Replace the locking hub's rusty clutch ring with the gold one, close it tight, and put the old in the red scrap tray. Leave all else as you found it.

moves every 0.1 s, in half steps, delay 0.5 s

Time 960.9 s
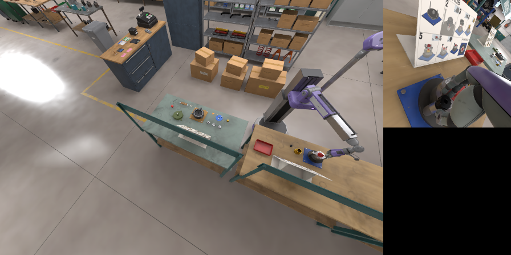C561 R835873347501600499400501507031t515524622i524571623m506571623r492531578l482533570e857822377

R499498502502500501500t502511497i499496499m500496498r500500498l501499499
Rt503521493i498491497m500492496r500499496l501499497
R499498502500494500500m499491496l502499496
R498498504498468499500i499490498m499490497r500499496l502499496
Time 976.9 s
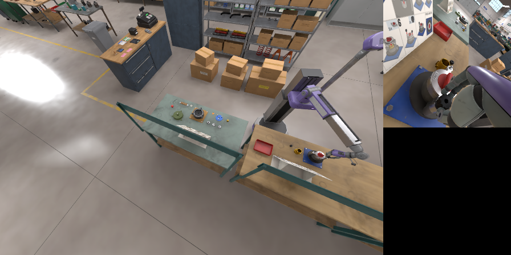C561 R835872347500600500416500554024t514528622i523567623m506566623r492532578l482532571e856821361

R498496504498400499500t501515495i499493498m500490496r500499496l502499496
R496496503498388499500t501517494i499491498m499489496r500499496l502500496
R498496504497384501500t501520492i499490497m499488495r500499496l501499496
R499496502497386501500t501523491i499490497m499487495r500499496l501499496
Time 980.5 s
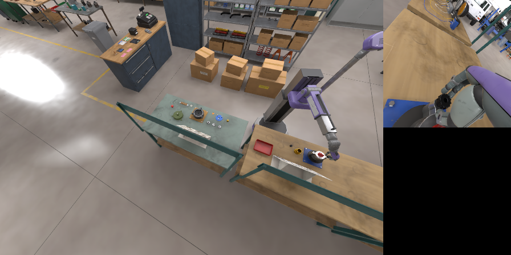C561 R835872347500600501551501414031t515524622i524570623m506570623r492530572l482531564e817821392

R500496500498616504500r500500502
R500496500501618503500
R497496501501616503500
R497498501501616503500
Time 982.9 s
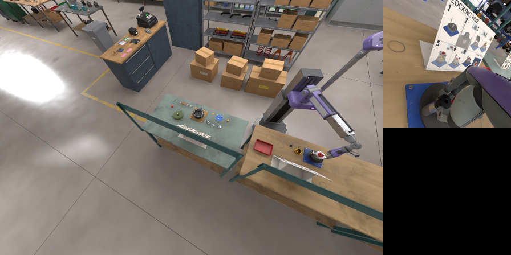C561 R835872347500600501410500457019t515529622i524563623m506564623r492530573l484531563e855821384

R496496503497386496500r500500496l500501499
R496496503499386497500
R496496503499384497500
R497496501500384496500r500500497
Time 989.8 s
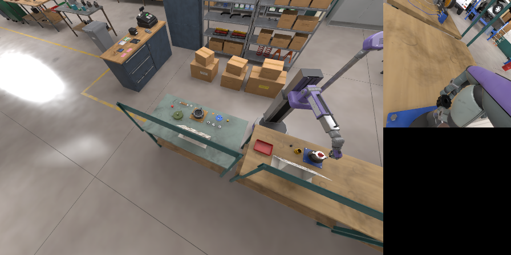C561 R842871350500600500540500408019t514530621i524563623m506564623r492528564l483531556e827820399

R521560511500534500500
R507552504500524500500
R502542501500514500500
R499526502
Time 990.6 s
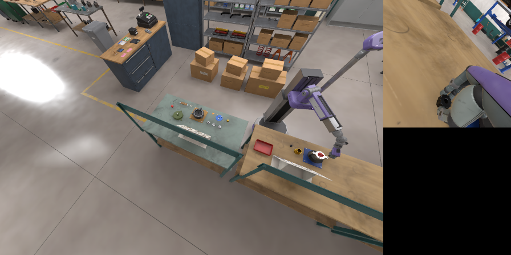C561 R865898358500600500490500400019t514530621i524563623m506564623r492528564l483531556e857843410

Ri500501500m500501500r500500499
R499500502t500500499i500501500m500501500r500500499
Rt500498500i500503500m500503500
Rt500494500i499508500m500507500r500500503l500499503
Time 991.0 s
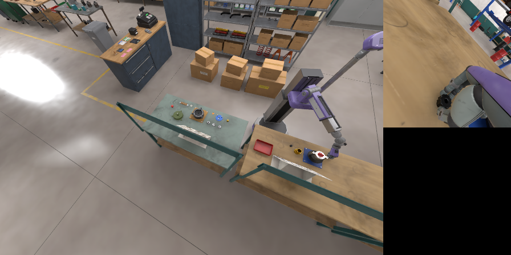C561 R865902358500600500488500401020t514530622i524564623m506565623r492528564l483531556e858847410

Rt501493501i499508500m500508500l499500508
Rt501496500i499505500m500504500r499502507
R497496501i500501500r499501506l499502510
R497484501t500501500r499501505
R499468502t500503500i500497500m500499500r500502506l500502507
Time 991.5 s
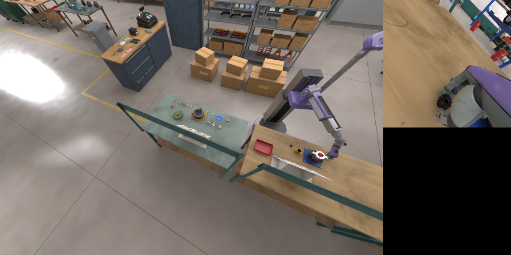C561 R865903358500600500488500401026t514526621i525567623m506568623r492528565l483531556e858847410

R498442504500502500500t500502500i500498500m500498500r500502504
R494422503500504500500t500506499i500496499m500497499r500501501l501501502
R478414499500506500500t500501500i500498500m500499500r500500501
R458416498500510500500
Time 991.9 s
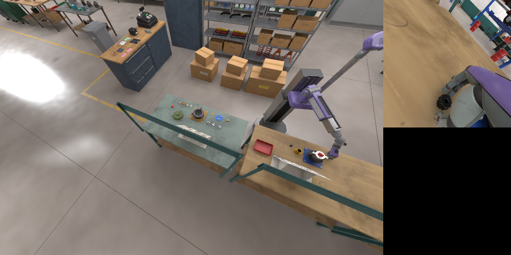C561 R865902358500600500488500401037t515522622i524573623m506573623r492529573l482531566e858847410

R434426496500512500500t501508498i499495499m500496499r500499498l501500499
R417436494500512500500t500500501i500499500m500499500r500500499l500500501
R406444492500512500500t500502500i500498500m500499500l500500501
R401448494500512500500t500509498i500496500m500495499r500500497l501500498
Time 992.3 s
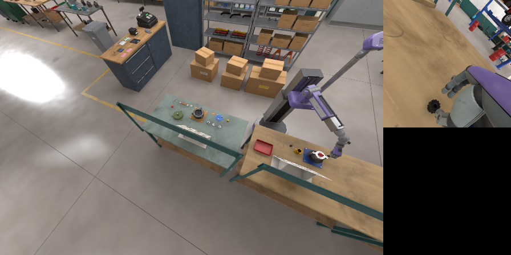C561 R864890358500600500486500401030t515525621i524570623m506571622r492531578l482532570e858838410

R401446494500512500500t500499500i500502500m500500501r499500500l500500501
R404448493500512500500i500503500m500501501
R414462494499512502500r500500501
R429480496499510502500
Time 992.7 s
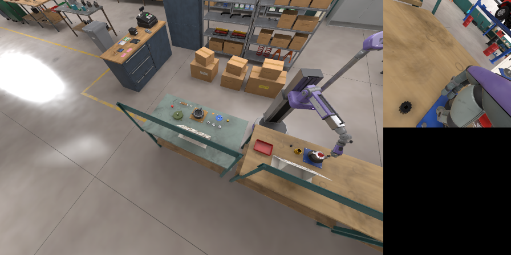C561 R850875356500600500478500402025t516528621i523567623m506569622r492531578l482532570e849825409

R454508497499510502500
R475532500500510500500
R490542501
R496540503t500501500m500498500
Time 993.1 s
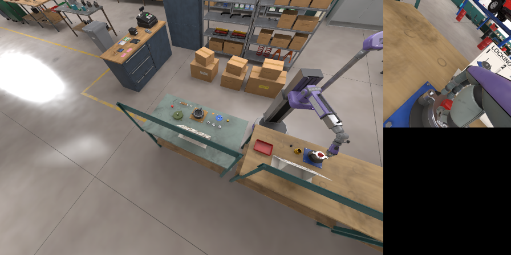C561 R830865355501600500470500405025t515528621i523568623m506569623r491531578l481532570e834816408

R499528502499502502500t500504500i500496500m500494500
R499516502i500493500
R499508502500500500500t500504500i500491499m500494499
Rt500503501i500495500m500495500
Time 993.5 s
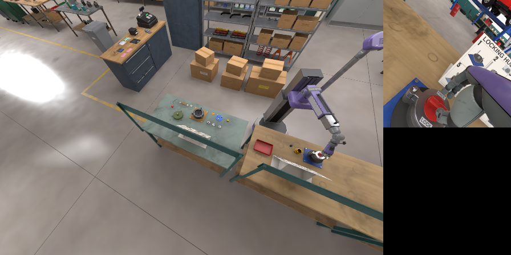C561 R821868354501600500463500407027t515527622i523569623m506569623r492531578l481532571e827817406

Rt500503500i500497499
Rt500504500m500496500
Rt500505500i500501500m500495500
Rt500501500i500504501m500499500
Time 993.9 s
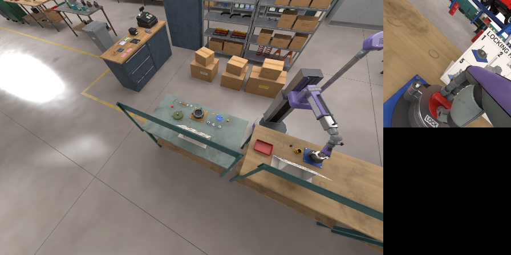C561 R821874354500600500462500407019t515530622i524564623m506564623r492531578l481532571e827822406

Rt500509497i499499500m500495498r500500498l501500499
Rt502518492i499493498m499491495r500499496l502499497
Rt502523489i498489497m499488493l502499496
Rm499488494r500499496l502499496
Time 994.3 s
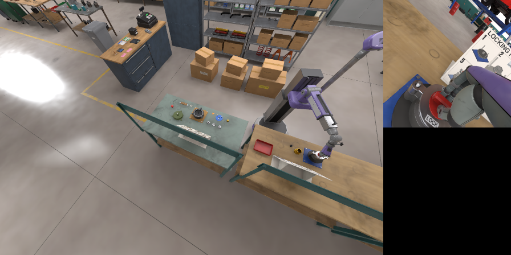C561 R821874354500600500463500407012t515533622i524561622m506559623r492531578l481532571e827823406

Rt502522490i499491498m499486494r500499496l502499496
Rr500499496l501499496
Rr500499496l501499496
Rr500499496l501500497
R498496504r500499496l501500497
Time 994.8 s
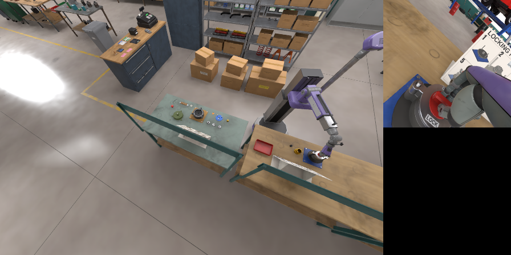C561 R821874354500600500463500407009t516535622i523560622m506558623r492531576l482531568e827823406

R498488504r500499496
R499476502
R499458502r500500496l500501499
R498442504
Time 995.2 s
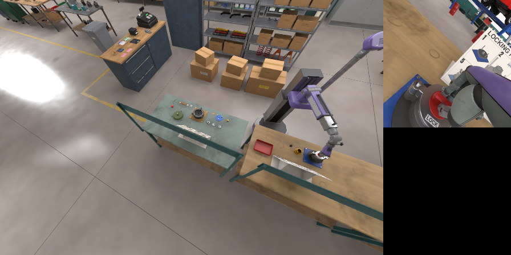C561 R821874354500600500463500407008t515535622i523559622m506558623r492529571l483529562e827823406

R499428502
R503426499r500500497l500501499
R520440493
R538460484500498500500
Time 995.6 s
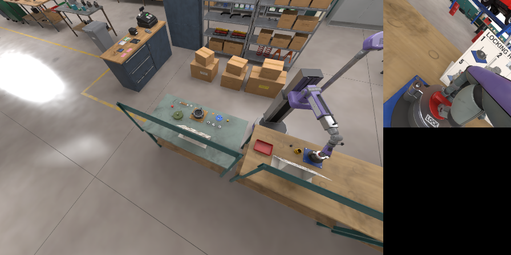C561 R821871354500600500463500407009t515535622i523559622m506558623r492528568l484529559e827821406

R565482469
R584500459500498500500
R598512453
R601514453498498499500
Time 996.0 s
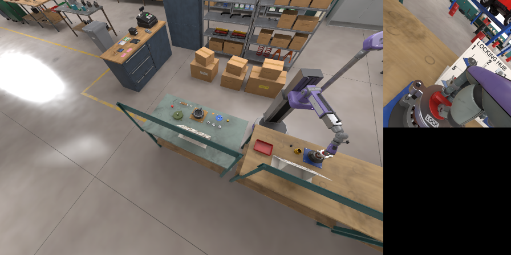C561 R822858353500600500462500407008t515535622i523559622m506558623r492529565l483531557e828811406

R599512452498498499500
R598514453
R592522457500498500500
R579534463498496499500
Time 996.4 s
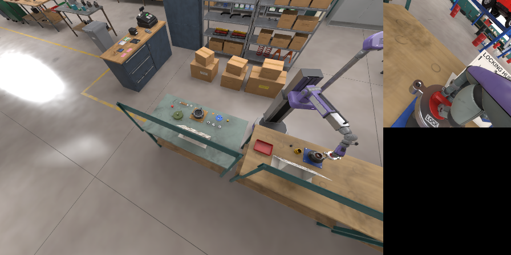C561 R837856346500600501464500407008t515535622i523559622m506558623r492528564l483531557e838807400

R552558476
R526584489
R508598498500498500500
R499604502
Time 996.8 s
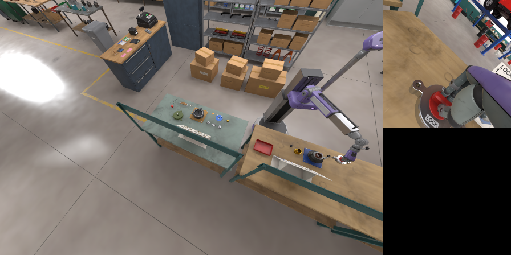C561 R858860336500600500465500407008t515535622i523559622m506558623r492528564l483531557e856810389

R496594503498498499500
R498576504
R498550504
R498530504t501517493i499494498m500490495
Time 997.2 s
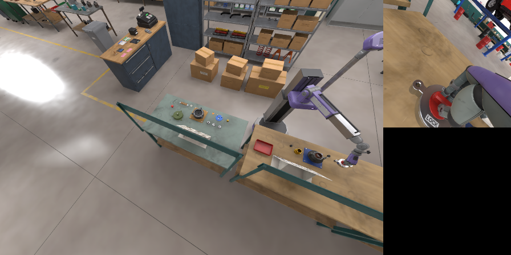C561 R868872331500600500466500406008t515535622i523559622m506558623r492528564l483531557e867821383

R498512504t500506498i500498499m500496498
R499502502t500499500i499500500m500501500r500500501
Ri500500501r500500501
Rt500499500m500501500r500500499
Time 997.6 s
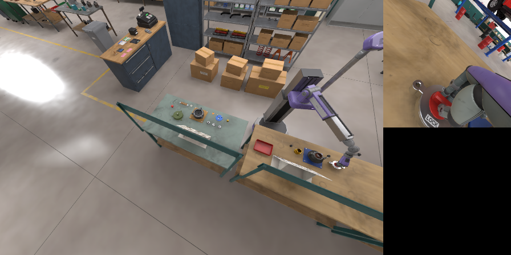C561 R869895331500600500467500406008t515535622i523559622m506558623r492528564l483531557e867839383

R498502504t500499500i500501500m500501500r500500499
Rt500497500i500503500m500504500
Rt500493500i500507500m500510500r500500503l500500504
Rt500490500i500508500m500513500r500499505
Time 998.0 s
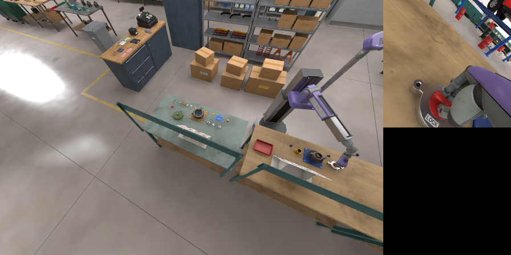C561 R869897331500600499467499406010t515534622i523561622m506559623r492528564l483531557e867843383

Rt500489501i501505500m500512500r499502509l500500509
Rm500508500r499502507l500500504
R499494502t499494501r499501504l500501507
R499480502t499499501m501498500r499502505l500502507
R498456504t500496500i500505500m501501500r500501503l500501502
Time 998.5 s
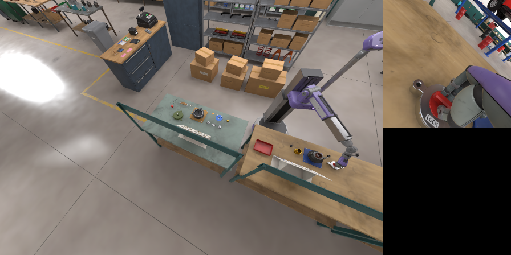C561 R869897331500600499467499406019t515531621i523565623m506564623r493528566l483531559e867843383

R496428503t500495500i500509500m500504500r500501502l500501502
R494410503t500491500i500511500m500508500l500501502
R491402504t500490500i500511500m500510500
R476414514t500490500i500510500m500510500
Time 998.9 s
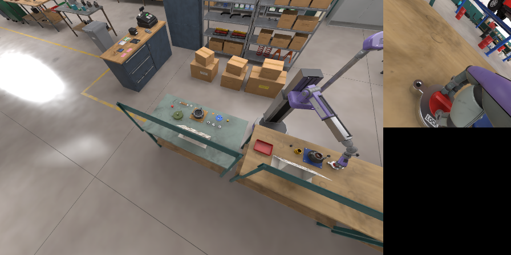C561 R869897331500600500467500406034t515522622i524569623m506574623r491530575l482531566e867843383

R454438525t500493500i500507500l500500501
R431460535
R413478543
R403488548
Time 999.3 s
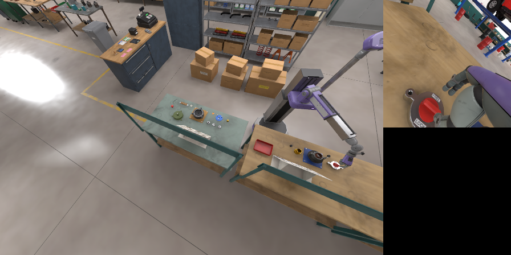C561 R868884331500600499467499406045t515518622i524577623m506578623r491531578l482532569e867832383

R403492549
R403492549
R403492549
R406498547502500501500
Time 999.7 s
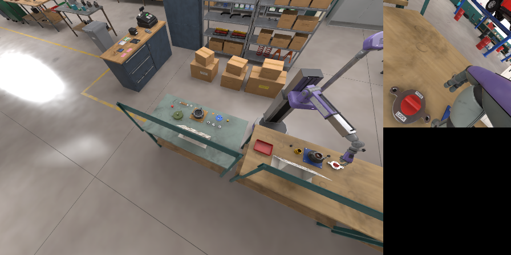C561 R860871335500600499467499406064t515508622i524588623m506587623r491531578l482532570e859820388

R419506540
R443520530
R467538519
R486546508
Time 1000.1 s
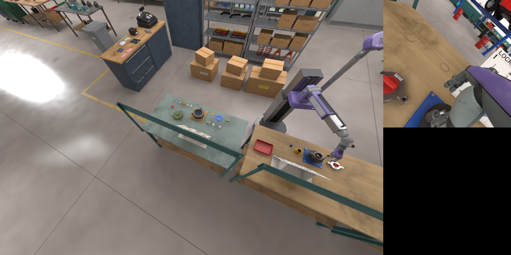C561 R837869346500600499467499406065t515508622i524588623m506587623r491531578l482532570e842819398

R494544503
R497534501t500504500i500499500m500496500
R499522502t500507500i500495500m500493500
R499510502t500510500i500492500m500490500
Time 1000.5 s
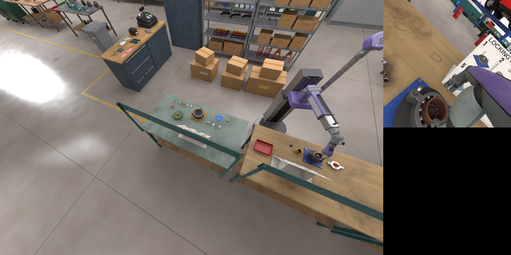C561 R823871353500600500467500405065t515508622i524588623m506587623r491531578l482532570e828820406

Rt500509500i500490500m500489500
Rt500495500i500490500m500489500
Ri500497500m500501500
Rt500503499i499500500m500498499
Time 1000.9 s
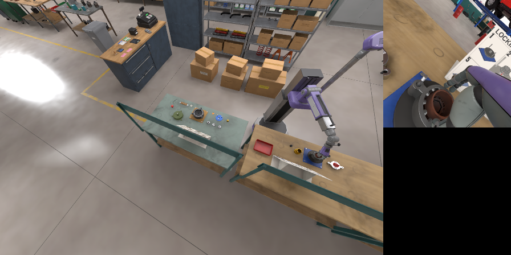C561 R821880354500600500467500405064t515508622i524587623m506587623r491531578l482532570e826828406

Rt501515498i499496499m500494498r500499496l501499498
Rt502524496i499491499m500488497l501499496
Rt502523496i499489499m499488497r500499496l502499496
Rt502525494i499486498m499484496r500499496l502500496
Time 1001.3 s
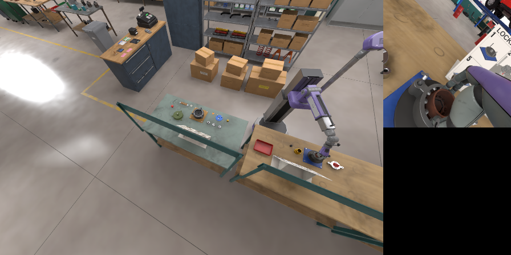C561 R821881354500600500467500406050t515511622i524577623m506576623r491531578l482532570e826829406

Rr500499496l502500496
Rr500499496l501499496
Rr500499496l500499496
Rr500499496l500499496
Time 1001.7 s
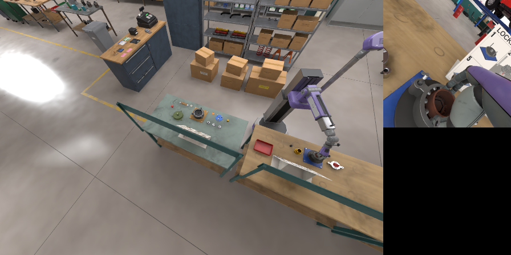C561 R821881354500600500467500406047t515514622i524577623m506576623r491531576l482532568e826829406

Rr500499496
R499494502r500499496l500500498
R499486502r500500496
R499468502
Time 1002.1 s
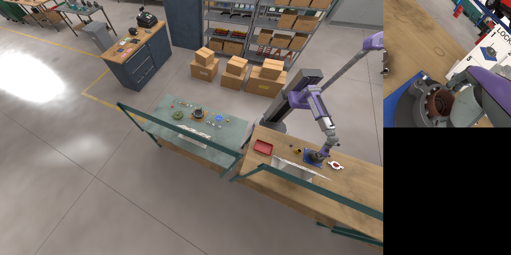C561 R821881354500600500467500405046t515514622i524576623m506575623r492529572l484531562e826829406

R498448504
R498432504t501526494r500500497l501501500
R499424502500502500500
R495428502500506500500
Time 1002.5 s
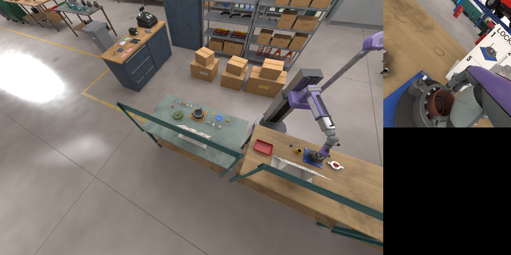C561 R821881354500600500467500406046t515514622i524576623m506575623r492528567l483530558e826829406

R489436499500508500500
R470456493500508500500
R445484484500508500500
R423510479500510500500
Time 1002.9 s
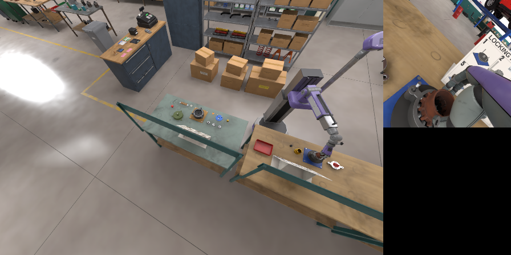C561 R821870354500600500467500406046t515514622i524575623m506575623r492528565l483531557e826821407

R408528477498510499500
R401536485498508499500
R401540494500508500500
R403540506500510500500
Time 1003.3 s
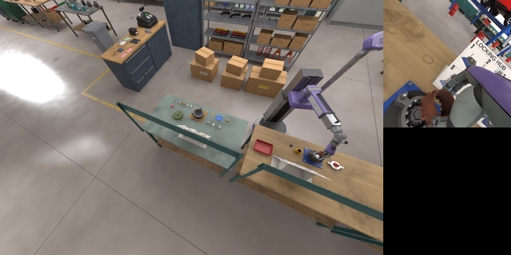C561 R817860352500600500462500407046t515514622i524575623m506575623r492528565l483531556e825811405

R405538519499510502500
R406538531499510502500
R409538542499510502500
R414542549500510500500
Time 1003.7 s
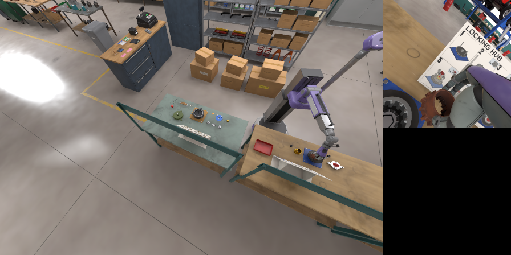C561 R798867348501600500456500410046t515514622i524575623m506575623r492528565l483531556e812816400

R422542551500508500500
R439544542500508500500
R461550529499510502500
R482552515499508502500
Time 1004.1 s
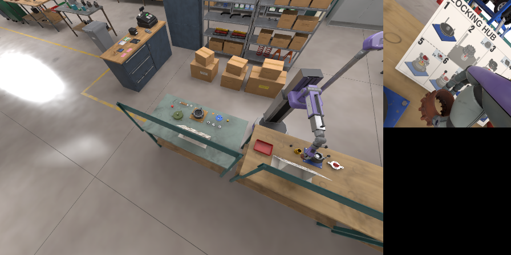C561 R781875350500600500451500413046t515514622i524575623m506575623r492528565l483531556e796823401

R493546508502504501500t500526493r500501498
R498532504502502501500
R501520503
R501510503t500513498i499494499m501492498r500500499l500500501
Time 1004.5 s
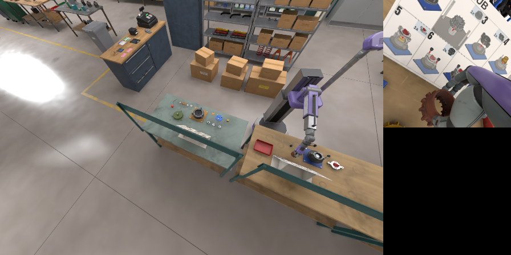C561 R764884360501600500445500416046t515514622i524575623m505575623r492528565l483531556e784832409

Rt501500500i499500500m500499500r500499500l500499500
R499502502t501499500i500501500m500501500l501500500
Rl501500500
Rt500499500i500501500
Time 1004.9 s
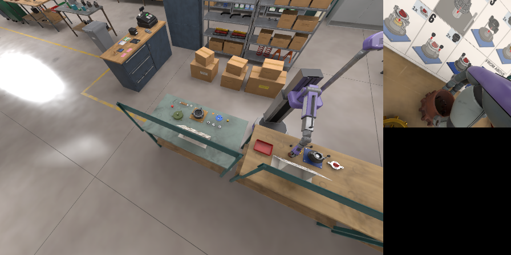C561 R762896361500600500442500418046t514514622i524575623m506575623r492529564l483531556e783840410

Rt500499500m500501500
Rt500495500i500505500m500505500r500500501l500500501
Rt500492499i500508500m500511499r500500503l500499505
Rt500494499i500509500r499502507l499501507
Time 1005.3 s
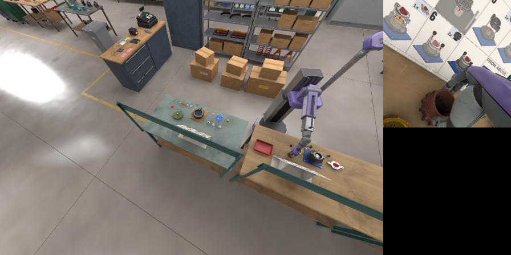C561 R762897361500600500442500418050t515512623i524577623m506577623r492528565l483531556e783842410

R502498501t500499500r499501507l500500508
Rt500502500r499501505l499501508
Rr500501503l499501505
Rr500501503l500502504
Rr500501503l500501502
